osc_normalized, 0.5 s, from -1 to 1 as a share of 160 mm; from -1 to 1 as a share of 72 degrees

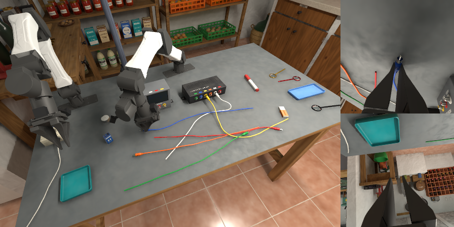R 450 -312 154, 76 -2 -64, 0 100 -3, 19. L 400 -45 14, 17 24 -96, -90 43 -6, 10. Camera 872 -115 599, -63 26 -73, 44 90 -6

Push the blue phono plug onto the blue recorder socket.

[0.000, 0.000, 0.000, 0.000, 0.000, 0.000, 0.48, -0.005, 0.013, 0.091, -0.017, -0.008, -0.033, 1.00]
